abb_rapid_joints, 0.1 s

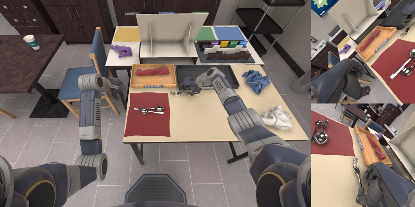R joints 20 54 -45 27 71 -55 -66, 652 -199 18, 0 0 -100, 64 77 0, 16, tips 17 25 107, 18 69 108, 6 43 74, -10 40 66, -21 39 59. L joints 6 23 -3 92 10 -79 -14, 553 199 128, 0 0 -100, -98 20 0, 37, tips 15 -21 125, 21 -73 125, 4 -73 125, -13 -73 122, -27 -76 109. Torso joints 708. Base. Head 0 56. Camera 106 0 706, 56 0 -83, 0 -100 0
T_ROB_R: MoveAbsJ [20.2,54.0,-44.8,27.4,70.8,-55.1,-66.2], vmax, fine, tool0;
T_ROB_R: g_MoveTo 16.5;
T_ROB_R: Set_thumb [16.9,24.6,106.6];
T_ROB_R: Set_index [17.6,68.9,108.2];
T_ROB_R: Set_middle [6.1,43.3,74.0];
T_ROB_R: Set_ring [-10.0,40.0,65.8];
T_ROB_R: Set_little [-21.5,39.2,59.3];
T_ROB_L: MoveAbsJ [6.5,22.9,-2.9,91.7,10.5,-78.6,-13.6], vmax, fine, tool0;
T_ROB_L: g_MoveTo 37.1;
T_ROB_L: Set_thumb [14.9,-21.0,124.6];
T_ROB_L: Set_index [21.0,-73.3,125.2];
T_ROB_L: Set_middle [3.9,-72.9,125.4];
T_ROB_L: Set_ring [-12.7,-73.4,121.8];
T_ROB_L: Set_little [-27.3,-75.8,109.3];
Set_torso [707.6];
Set_base [0.0,0.0,0.0];
Set_head [0.0,56.1];

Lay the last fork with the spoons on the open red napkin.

T_ROB_R: MoveAbsJ [19.7,54.1,-44.4,25.9,71.3,-54.8,-67.8], vmax, fine, tool0;
T_ROB_R: g_MoveTo 16.7;
T_ROB_R: Set_thumb [16.5,25.0,106.6];
T_ROB_R: Set_index [17.6,69.0,108.2];
T_ROB_R: Set_middle [6.6,43.6,73.5];
T_ROB_R: Set_ring [-10.1,40.4,65.4];
T_ROB_R: Set_little [-21.0,39.5,58.7];
T_ROB_L: g_MoveTo 37.2;
T_ROB_L: Set_thumb [15.0,-20.9,124.6];
T_ROB_L: Set_index [21.0,-72.5,125.2];
T_ROB_L: Set_middle [3.8,-73.3,125.5];
T_ROB_L: Set_ring [-12.7,-73.7,121.8];
T_ROB_L: Set_little [-27.4,-75.9,109.3];
